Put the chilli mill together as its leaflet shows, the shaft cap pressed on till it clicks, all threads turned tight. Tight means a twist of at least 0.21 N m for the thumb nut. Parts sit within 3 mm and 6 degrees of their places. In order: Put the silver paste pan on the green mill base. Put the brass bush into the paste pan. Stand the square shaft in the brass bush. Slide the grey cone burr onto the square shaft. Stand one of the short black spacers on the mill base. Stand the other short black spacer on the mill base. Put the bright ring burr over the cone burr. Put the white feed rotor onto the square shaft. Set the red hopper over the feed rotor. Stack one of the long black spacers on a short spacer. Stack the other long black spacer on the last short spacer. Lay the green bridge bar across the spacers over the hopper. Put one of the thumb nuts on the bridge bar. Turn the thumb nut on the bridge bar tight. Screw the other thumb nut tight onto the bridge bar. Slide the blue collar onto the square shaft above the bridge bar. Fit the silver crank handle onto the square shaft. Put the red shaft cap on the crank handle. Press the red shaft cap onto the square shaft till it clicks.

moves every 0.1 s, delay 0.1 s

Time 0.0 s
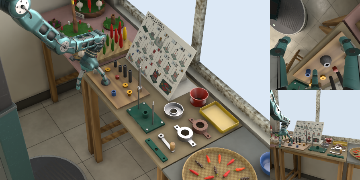C543 R442881684500600500570500571148t500416653i573542653m427542653e414798651

hold
R499499502501504500500
R497498506502510499500
R495497508503515499500
R495495509504518499500
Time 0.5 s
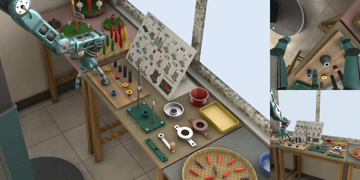C543 R441881686501600502576498564148t500416653i573542653m427542653e413798651

R496494509504519499500
R496493508504519499500
R497492508503519499500
R498491506502519500500
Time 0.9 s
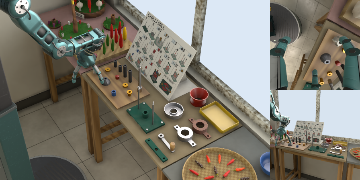C543 R440878689504600506591494541148t500416653i573542653m427542653e411801647

R499490505502519500500
R500490504501519499500
R501489503500519499500
R501488502500519500500
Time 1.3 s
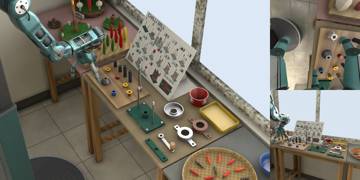C543 R440874692507600507599492514148t500416653i573542653m427542653e408803644

R501488500500519500500
R501487500500519500500
R501487499499519500500
R501487498499519500500
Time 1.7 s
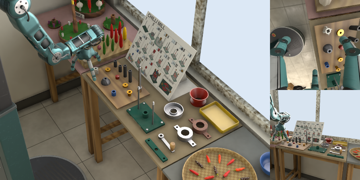C543 R440868692508600503598492482148t500416653i573542653m427542653e406804640

R502487498499519500500
R502486497498519500500
R502485497498519500500
R502486497498520500500
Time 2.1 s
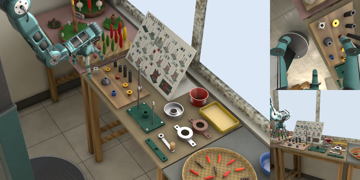C543 R441862690509600499591492459148t500416653i573542653m427542653e404805638

R503486497499520500500
R502485496499519500500
R502485496499519500500
R502485497499519500500
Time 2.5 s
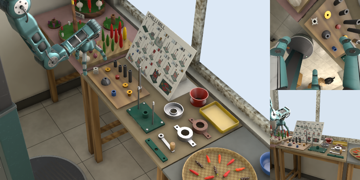C543 R442856689508600495576491435148t500416653i573542653m427542653e403806636

R502486497500519500500
R503485497500519500500
R503485497500519501500
R503485498501519501500
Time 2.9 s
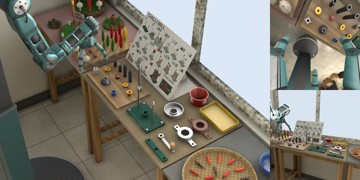C543 R443850688506600493555491417148t500416653i573542653m427542653e401807634

R502485497501519501500
R503485498501519500500
R503485499502519500500
R503485499502519501500
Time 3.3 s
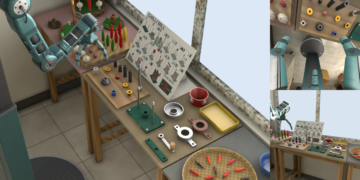C543 R444844687503600493529493405148t500416653i573542653m427542653e401807633

R503485499503519501500
R504485500504518500500
R504486500503516500500
R504488500503513500500
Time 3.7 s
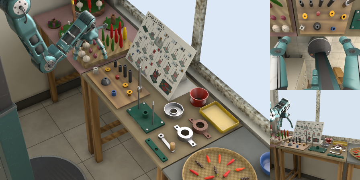C543 R445837687500600498502498400148t500416653i573542653m427542653e400808632

R502493500502509500500
hold
R500499500
hold
